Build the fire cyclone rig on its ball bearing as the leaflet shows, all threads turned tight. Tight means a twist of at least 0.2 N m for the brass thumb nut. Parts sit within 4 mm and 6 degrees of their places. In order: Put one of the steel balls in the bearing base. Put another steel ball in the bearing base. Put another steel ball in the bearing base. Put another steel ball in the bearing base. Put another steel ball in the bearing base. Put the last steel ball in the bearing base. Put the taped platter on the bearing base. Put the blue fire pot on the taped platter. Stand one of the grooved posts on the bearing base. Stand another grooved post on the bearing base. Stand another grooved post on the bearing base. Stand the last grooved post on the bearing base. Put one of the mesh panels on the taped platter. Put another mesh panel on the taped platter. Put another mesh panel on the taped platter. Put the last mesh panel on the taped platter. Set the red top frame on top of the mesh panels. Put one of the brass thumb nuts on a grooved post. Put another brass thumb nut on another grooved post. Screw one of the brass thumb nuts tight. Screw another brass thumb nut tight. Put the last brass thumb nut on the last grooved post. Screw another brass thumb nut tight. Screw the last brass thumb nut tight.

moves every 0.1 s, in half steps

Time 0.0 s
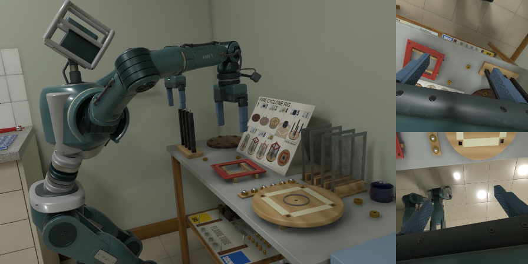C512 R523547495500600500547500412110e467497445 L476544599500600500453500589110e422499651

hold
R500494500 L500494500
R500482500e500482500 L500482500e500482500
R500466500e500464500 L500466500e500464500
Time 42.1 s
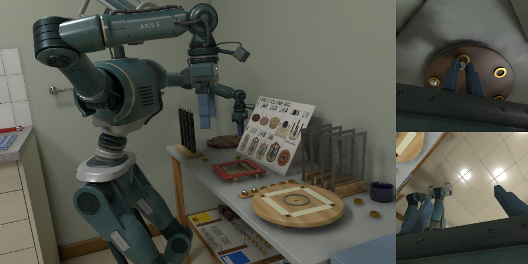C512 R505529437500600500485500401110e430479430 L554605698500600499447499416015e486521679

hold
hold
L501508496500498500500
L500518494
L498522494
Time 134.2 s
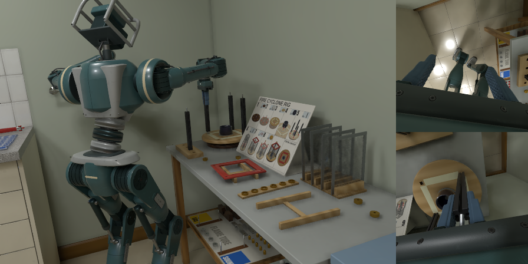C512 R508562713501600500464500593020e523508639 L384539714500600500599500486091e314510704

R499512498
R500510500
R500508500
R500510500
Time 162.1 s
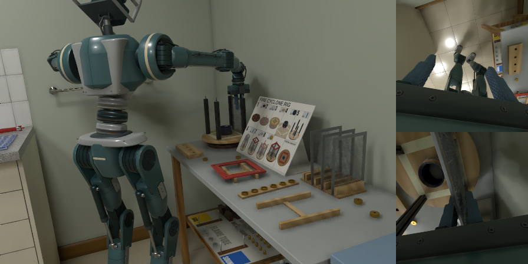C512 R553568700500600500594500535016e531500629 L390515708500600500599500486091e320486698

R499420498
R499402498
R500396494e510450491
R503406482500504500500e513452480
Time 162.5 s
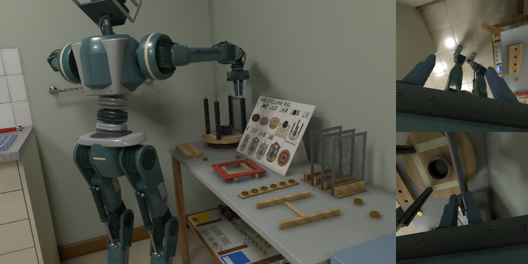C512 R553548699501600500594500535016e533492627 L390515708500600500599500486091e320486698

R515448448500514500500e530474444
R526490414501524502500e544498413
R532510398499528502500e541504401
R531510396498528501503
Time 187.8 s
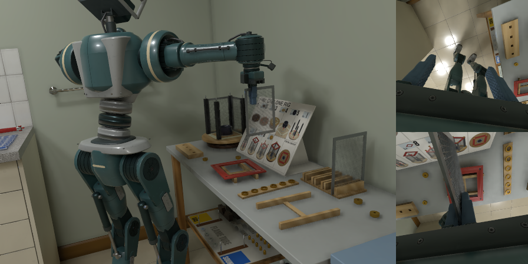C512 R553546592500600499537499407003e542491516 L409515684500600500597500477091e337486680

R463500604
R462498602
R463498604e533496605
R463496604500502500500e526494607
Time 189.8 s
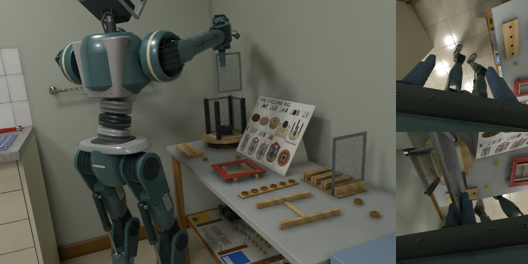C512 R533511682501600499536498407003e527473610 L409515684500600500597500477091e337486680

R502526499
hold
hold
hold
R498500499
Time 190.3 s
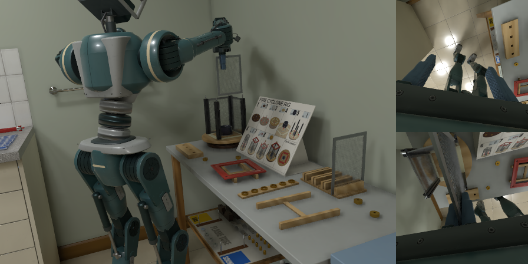C512 R533514682501600499535499406003e529475609 L408515684500600500597500477091e337486680

R494502500500502500500
R491504498
R491506498
R496508499
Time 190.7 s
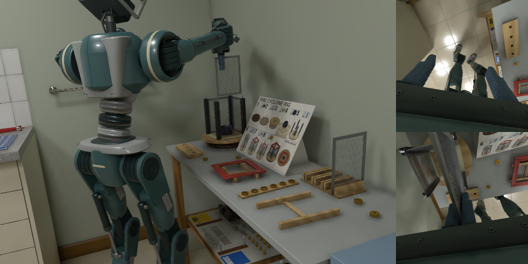C512 R531515682501600499535499406003e529475609 L408515684500600500597500477091e337486680

R500510500
R500512500
R500512500
R500510500
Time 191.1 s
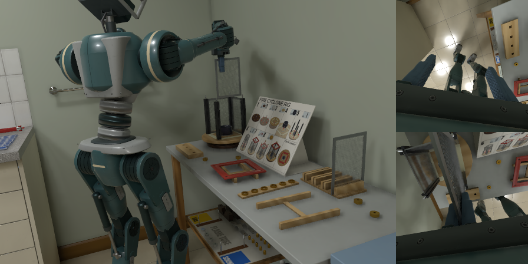C512 R531517682501600499535499406003e530476608 L409515684500600500597500477091e337486680

R500510500
R500508500
hold
hold
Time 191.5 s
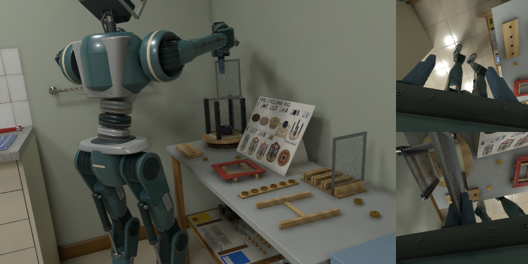C512 R531519682501600499535499406003e530477608 L409515684500600500597500477091e337486680

hold
R500500500
R500504500
R499506498
R500506500
R500504500
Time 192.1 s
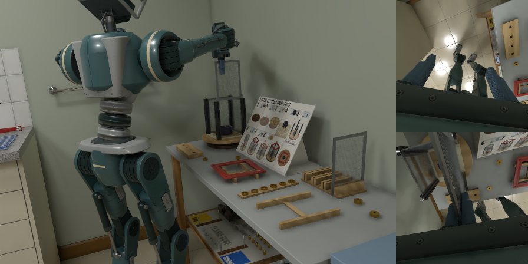C512 R531520682501600499535499406003e530478608 L409515684500600500597500477091e337486680

R500504500
R500506500
R500510500
R500508500
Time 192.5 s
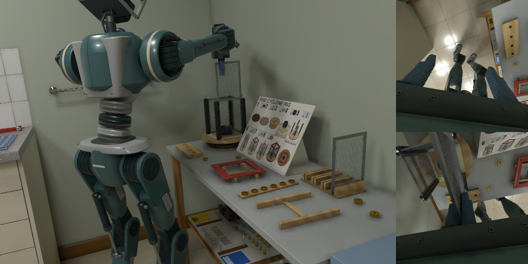C512 R531521682501600499535499406003e531479608 L409515684500600500597500477091e337486680

R500504500
hold
hold
hold
R499522498
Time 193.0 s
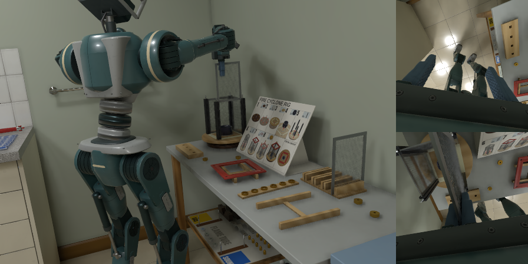C512 R531522682501600499535499406003e531479608 L409515684500600500597500477091e337486680

R499546498
R500562500
R502566499
R499570498502500499500e511528489
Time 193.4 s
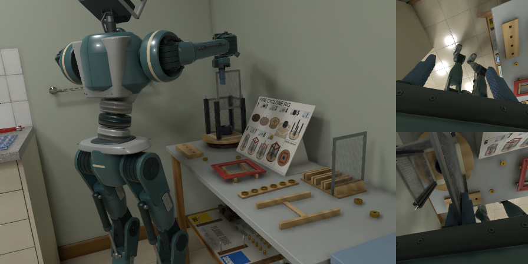C512 R531534682500600499535499406003e533485607 L409515684500600500597500477091e337486680

R499570498
R500570500
R500572500
R500570500
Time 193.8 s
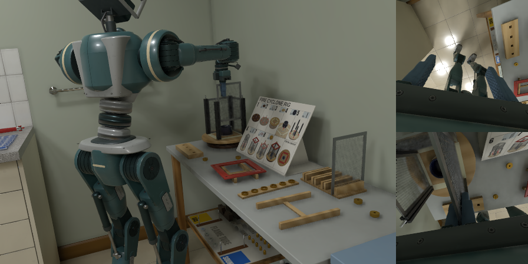C512 R531550681501600499535499406003e534492606 L409515684500600500597500477091e337486680

R500570500
R500566500
R500562500500502500500
R500546500e495516504
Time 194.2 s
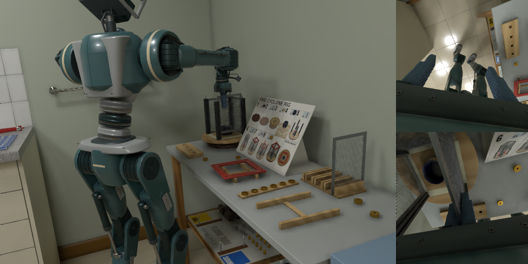C512 R531565681501600499534499406003e533500607 L409515684500600500597500477091e337486680

R500528500500500500500
R500516500
R500516500500500500513
hold
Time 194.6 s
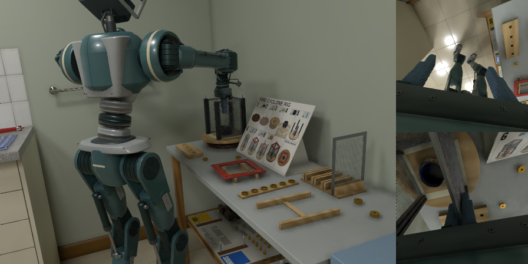C512 R531570681500600499535499406008e532502607 L408515684500600500597500477091e337486680

hold
hold
R499496498
R499476498
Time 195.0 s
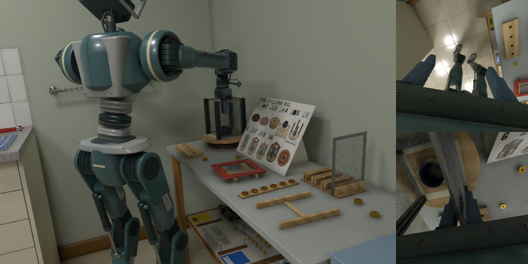C512 R531570681500600500535499406016e532502607 L409515684500600500597500477091e337486680

R500450500
R500420500
R500402500
R501394498e507446496
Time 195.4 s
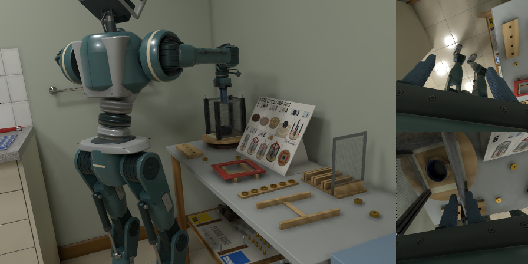C512 R531554681501600500534500406016e534495606 L409515684500600500597500477091e337486680

R504400486e509446489 Le500496500
R519432457
R535468426
R545496409
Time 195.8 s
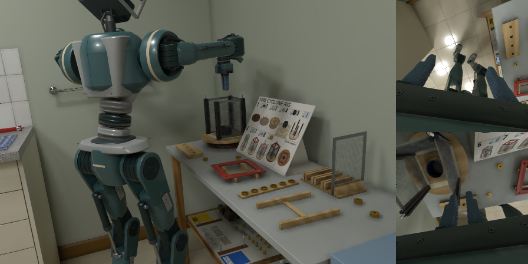C512 R535539672501600500534500406016e540487597 L408515684500600500597500477091e337486680

R544508405498500501503
R544514405
R544514405e533502404
R544512405
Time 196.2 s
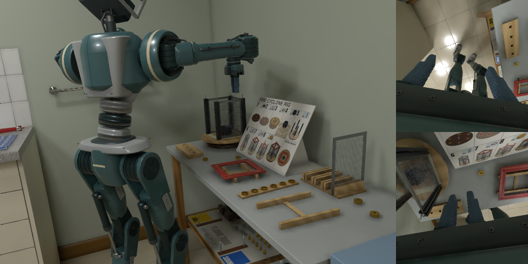C512 R545541651501600499534499406019e550489576 L408515684500600500597500477091e337486680

R544512405
R544514405
R546512406
R546512404
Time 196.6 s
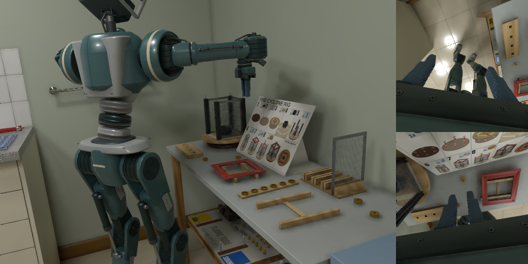C512 R555544630500600499534499406019e553490555 L409515684500600500597500477091e337486680

R544512405500498500500
R545512407
R545512407500500500503
R544514405
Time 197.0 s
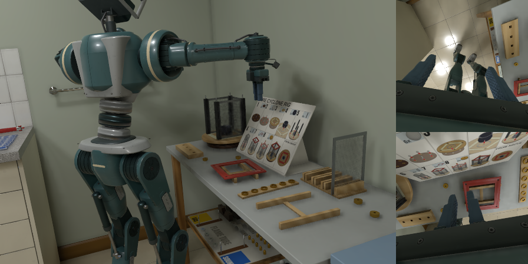C512 R565546610500600500535500406021e550491536 L408515684500600500597500477091e337486680

R546512404
R546512404
R545512407
R546512404
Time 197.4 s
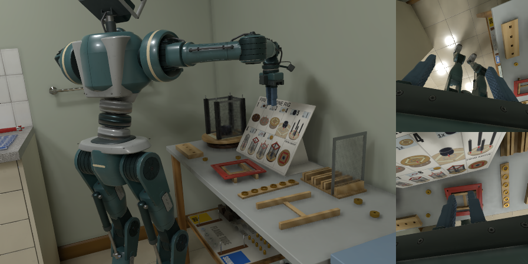C512 R575549589500600500535500406022e544491520 L409515684500600500597500477091e337486680

R544512405
R544514405e473502454
R546514406e472506460 Le501504502
R546512406e476504467
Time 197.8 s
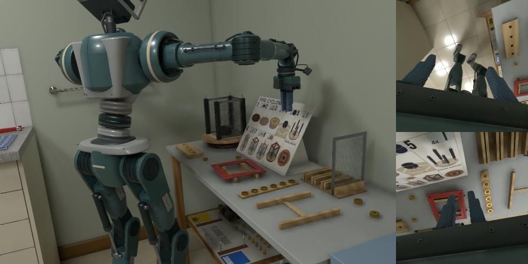C512 R585552568500600499535499406022e538491509 L408515684500600500597500477091e337486680

R546512404500500500503
R544512405
R545512407
R546512406
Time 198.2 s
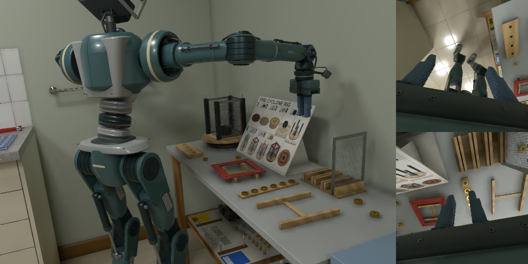C512 R595554547500600500535500406025e534490504 L409515684500600500597500477091e337486680

R546512406
R546512404
R544512405
R544512411
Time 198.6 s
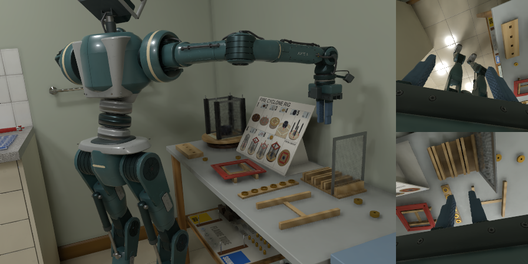C512 R605557526499600499535500406025e534490504 L408515684500600500597500477091e337486680

R540514420
R526522445
R513528473
R506520490
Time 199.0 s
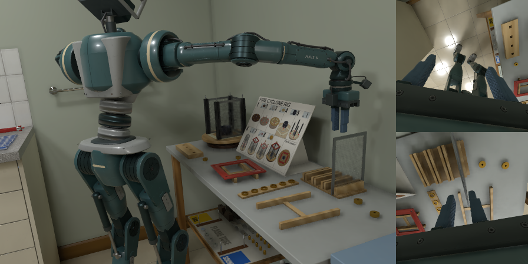C512 R611561513499600499535499406025e537491509 L409515684500600500597500477091e337486680

hold
hold
hold
hold
hold
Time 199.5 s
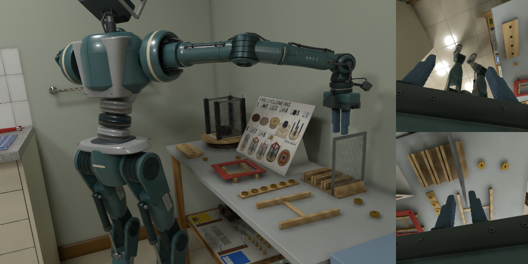C512 R611562513500600499535499406025e538491509 L409515684500600500597500477091e337486680

R501524504
R503548503500498500500
R505562503
R502564501
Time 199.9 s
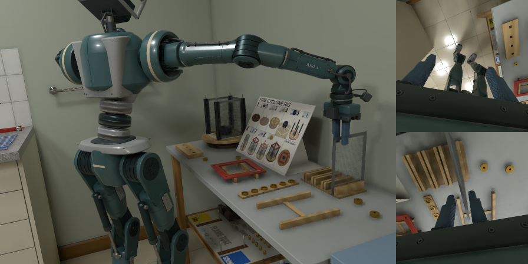C512 R612573513500600499536499407025e540492513 L409515684500600500597500477091e337486680

R501560502
R500548500
R502528499
hold
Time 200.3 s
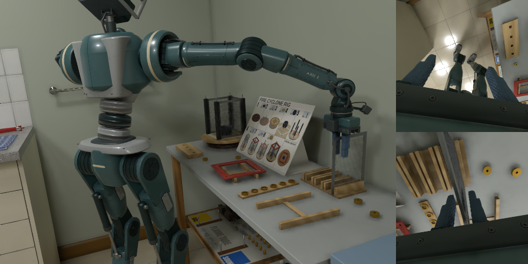C512 R612581513500600499536499407025e544494519 L409515684500600500597500477091e337486680

R500500500499500498500
R498498501499500498475
R500500500500500500500
hold
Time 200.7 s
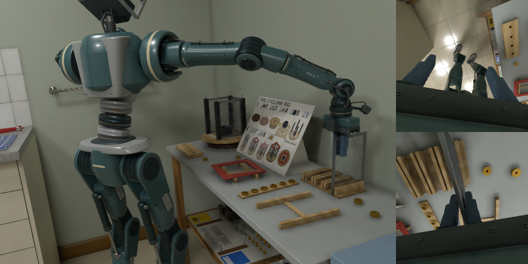C512 R612581513500600499536499407009e543494518 L408515684500600500597500477091e337486680

R500500500
hold
hold
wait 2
R500472500
